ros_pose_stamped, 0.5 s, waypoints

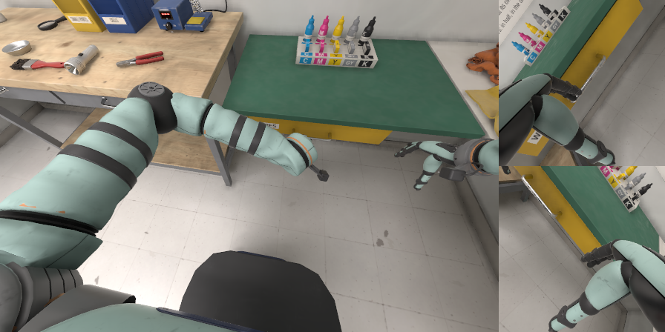R 464 -335 852, -9 -1 -100, 99 10 -9, 81, tips 12 -10 103, 18 87 105, 3 89 106. L 515 -80 778, 11 -4 -99, -96 27 -11, 81, tips 13 10 103, 18 -89 104, 4 -90 105. Base. Head 10 46. Camera 200 12 1242, 48 12 -87, 17 -98 -5
right_pose: {position: {x: 0.4644, y: -0.3351, z: 0.8523}, orientation: {x: -0.671, y: -0.740, z: 0.033, w: 0.031}}
right_gripper: {position: 0.0806}
right_thumb: {thumb_x: 0.0124, thumb_y: -0.0100, thumb_z: 0.1033}
right_index: {index_x: 0.0179, index_y: 0.0871, index_z: 0.1049}
right_middle: {middle_x: 0.0031, middle_y: 0.0894, middle_z: 0.1056}
left_pose: {position: {x: 0.5151, y: -0.0802, z: 0.7783}, orientation: {x: -0.604, y: 0.795, z: -0.047, w: 0.033}}
left_gripper: {position: 0.0806}
left_thumb: {thumb_x: 0.0128, thumb_y: 0.0097, thumb_z: 0.1033}
left_index: {index_x: 0.0178, index_y: -0.0890, index_z: 0.1043}
left_middle: {middle_x: 0.0036, middle_y: -0.0900, middle_z: 0.1048}
base: {forward: 0.0000, left: 0.0000, turn_left: 0.000}
head: {pan: 0.175, tilt: 0.802}

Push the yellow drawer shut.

right_pose: {position: {x: 0.4642, y: -0.3352, z: 0.8525}, orientation: {x: -0.671, y: -0.740, z: 0.032, w: 0.031}}
right_thumb: {thumb_x: 0.0125, thumb_y: -0.0097, thumb_z: 0.1041}
right_index: {index_x: 0.0180, index_y: 0.0889, index_z: 0.1043}
right_middle: {middle_x: 0.0031, middle_y: 0.0888, middle_z: 0.1055}
left_pose: {position: {x: 0.4642, y: -0.0316, z: 0.8340}, orientation: {x: -0.641, y: 0.767, z: -0.008, w: 0.003}}
left_thumb: {thumb_x: 0.0129, thumb_y: 0.0100, thumb_z: 0.1030}
left_index: {index_x: 0.0177, index_y: -0.0886, index_z: 0.1044}
left_middle: {middle_x: 0.0039, middle_y: -0.0899, middle_z: 0.1047}
